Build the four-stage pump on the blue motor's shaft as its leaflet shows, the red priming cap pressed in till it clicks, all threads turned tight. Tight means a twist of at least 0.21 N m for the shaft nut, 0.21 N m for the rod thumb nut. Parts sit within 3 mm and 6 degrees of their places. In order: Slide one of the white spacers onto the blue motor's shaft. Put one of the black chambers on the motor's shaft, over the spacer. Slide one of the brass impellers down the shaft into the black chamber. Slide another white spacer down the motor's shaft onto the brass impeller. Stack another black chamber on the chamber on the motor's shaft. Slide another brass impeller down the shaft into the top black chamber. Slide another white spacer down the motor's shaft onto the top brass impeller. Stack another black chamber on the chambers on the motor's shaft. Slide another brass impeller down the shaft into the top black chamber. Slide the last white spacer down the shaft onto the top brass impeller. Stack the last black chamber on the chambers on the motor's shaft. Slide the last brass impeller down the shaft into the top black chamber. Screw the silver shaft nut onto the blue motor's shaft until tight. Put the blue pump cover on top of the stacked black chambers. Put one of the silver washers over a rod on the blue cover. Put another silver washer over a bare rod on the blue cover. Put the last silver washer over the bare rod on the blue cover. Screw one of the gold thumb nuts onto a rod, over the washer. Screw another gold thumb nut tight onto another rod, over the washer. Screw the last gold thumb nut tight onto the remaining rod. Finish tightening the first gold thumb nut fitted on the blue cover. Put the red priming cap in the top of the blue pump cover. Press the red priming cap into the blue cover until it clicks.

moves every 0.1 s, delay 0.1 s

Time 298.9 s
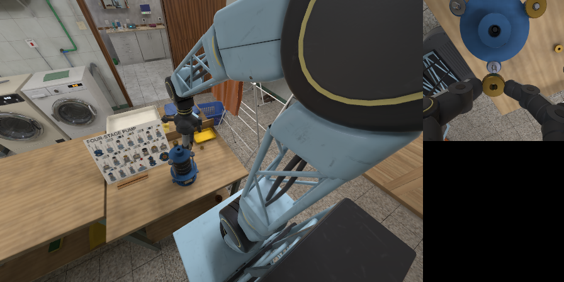C547 R475626365500600500509500600024t500475675i530594676m500522678r470598675e532503280

hold
hold
R501507500500500501500
R501514500
R502519501501500501500
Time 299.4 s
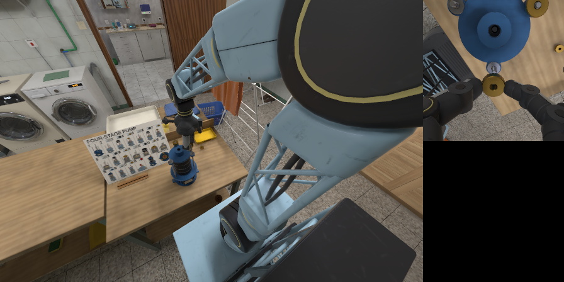C547 R475628365500600500509500600024t500475675i530594676m500522678r470598675e532503280

R501518501501500501500
R501515500
R500511500
R500510500
R500510500
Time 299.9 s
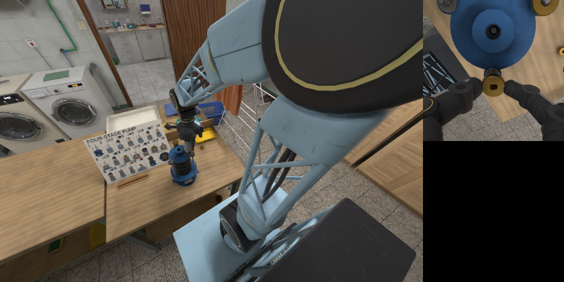C547 R476636365499600501510499600024t500475675i530594676m500522678r470598675e529502284

R500509500
R500506500499503499500
R500503500499517499500
R500501500500532499500
R500500499500541499500
